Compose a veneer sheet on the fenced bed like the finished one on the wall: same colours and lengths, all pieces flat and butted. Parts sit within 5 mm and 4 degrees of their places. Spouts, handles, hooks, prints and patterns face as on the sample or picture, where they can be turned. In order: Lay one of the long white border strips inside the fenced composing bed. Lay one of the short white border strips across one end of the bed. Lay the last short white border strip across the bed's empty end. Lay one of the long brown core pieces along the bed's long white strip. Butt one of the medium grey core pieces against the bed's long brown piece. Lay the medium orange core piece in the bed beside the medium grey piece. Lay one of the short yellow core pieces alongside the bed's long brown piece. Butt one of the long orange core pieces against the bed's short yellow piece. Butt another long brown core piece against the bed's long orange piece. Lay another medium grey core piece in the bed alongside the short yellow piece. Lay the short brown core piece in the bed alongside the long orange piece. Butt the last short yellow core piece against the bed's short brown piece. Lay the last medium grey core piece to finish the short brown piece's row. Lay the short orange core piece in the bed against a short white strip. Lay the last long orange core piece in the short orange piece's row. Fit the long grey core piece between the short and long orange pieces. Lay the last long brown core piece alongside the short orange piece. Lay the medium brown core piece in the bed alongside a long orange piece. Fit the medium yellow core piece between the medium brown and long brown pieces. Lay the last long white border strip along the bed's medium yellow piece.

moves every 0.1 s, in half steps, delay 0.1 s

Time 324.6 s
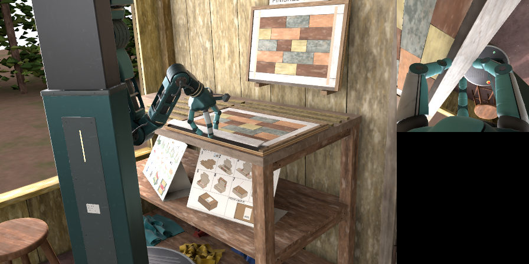C517 R501606592513598512427518434047t500466652i527515652m474515652e440601591

Ri499496500m501496500
R500500500i499496500m501496500
Ri498496499m501496499
Ri498496499m501496499
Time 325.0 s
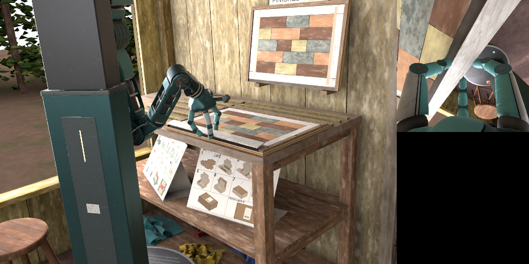C517 R501606592513598512427517434047t500467652i527515653m473515653e440601591

R500500500i498496499m501496499
R500506500i499496499m501496499
R500510500500498500500i499496499m501496499
R498512498i499496499m501496499
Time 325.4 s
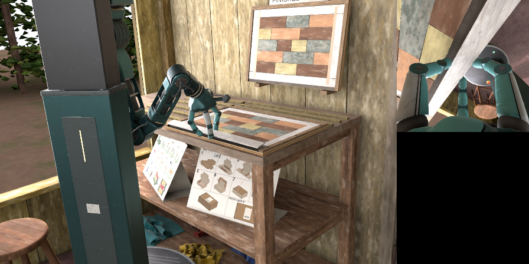C517 R501607592513598512427517434047t500466652i527515653m474515652e439601591

R500512498i499496499m501496499
R500508500i499496499m501496499
Ri499496499m501496499
Ri499496499m501496499
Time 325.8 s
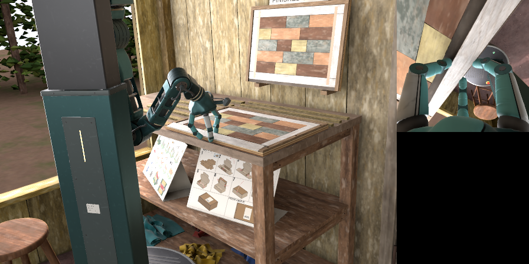C517 R501609592513598512427517433047t500466652i527515652m474515652e438601592

R500500500i499496499m501496499
Ri499496499m501496499
Ri499496499m501497499
Rt500504499i499497499m501497499
Rt500501500i500499500m500499500
Rt500499500i501500500m499500500
Rt500499500i501501500m499501500
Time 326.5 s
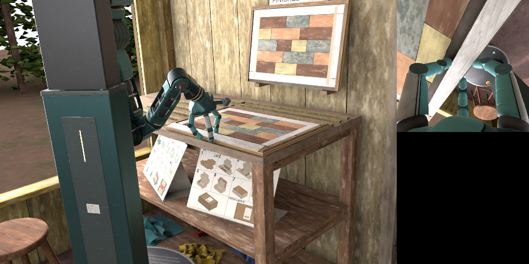C517 R501609592513598512427517433047t500466652i527515652m473515652e438601592

Rt500498500i502501500m498501500
Rt500498500i502501500m498501500
Ri502501500m498501500
Ri503502500m497502500
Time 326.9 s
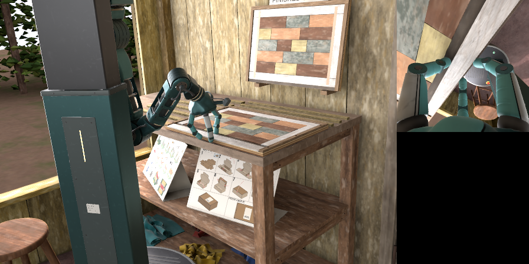C517 R501609592513598512427517433052t500464653i528516652m472516652e438601592

Rt500501500
Rt500501500
R500498500
R498490500504500496500
R498484500505500494500
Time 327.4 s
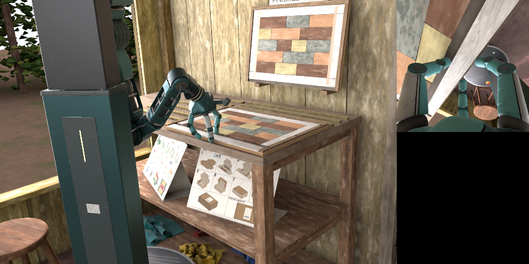C517 R501609592513598512427518433056t500464653i531518652m469518652e438601592

R504488506506502496500
R515494513
R519498516500500498500
R519498516
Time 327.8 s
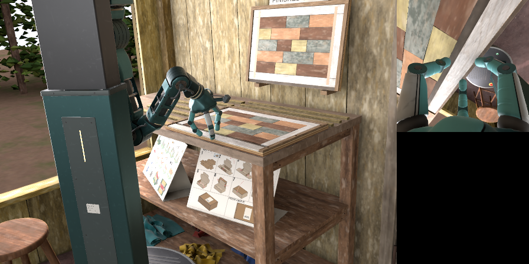C517 R503607594516598515427522435056t500464653i531518652m469518652e438601591

R511500511
R504500504
hold
hold
hold
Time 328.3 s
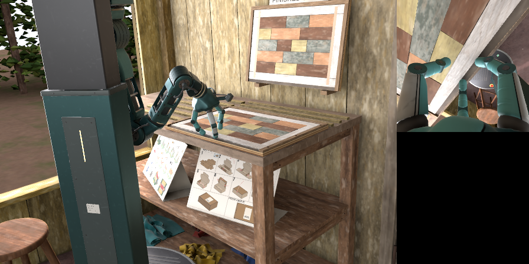C517 R505607595517597515428522434056t500464653i532518652m469518652e439601592

R498494498t500494500i505503500m495503500
R496484498t500489500i510506500m490506500
R496466496t500486500i512507500m488507500
R498452496
R500454498t500495500
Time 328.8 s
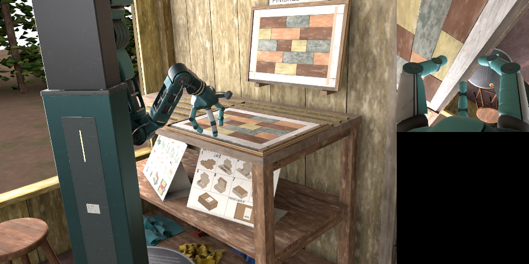C517 R505603595517597515428522435075t500454653i539523652m461523652e442601591

R500464500
R500480502
R498492502
R500498500
